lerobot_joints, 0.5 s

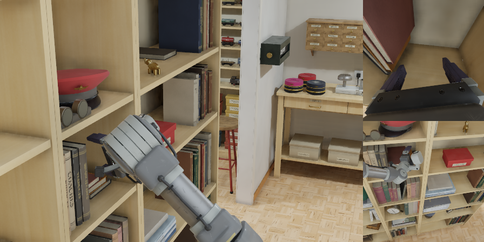R joints -53 44 -59 109 158 53 -55, 693 151 117, 94 33 -12, 2 29 96, 94. Torso joints 514. Camera -710 494 686, 87 -38 -31, -40 -92 0
{"j1.pos": -53.1, "j2.pos": 44.4, "j3.pos": -59.5, "j4.pos": 109.4, "j5.pos": 158.1, "j6.pos": 52.6, "j7.pos": -54.8, "grip.pos": 100, "t1.pos": 513.8}

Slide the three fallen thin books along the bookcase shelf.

{"j1.pos": -51.1, "j2.pos": 45.6, "j3.pos": -57.8, "j4.pos": 109.0, "j5.pos": 157.1, "j6.pos": 55.2, "j7.pos": -54.6, "grip.pos": 100, "t1.pos": 513.7}
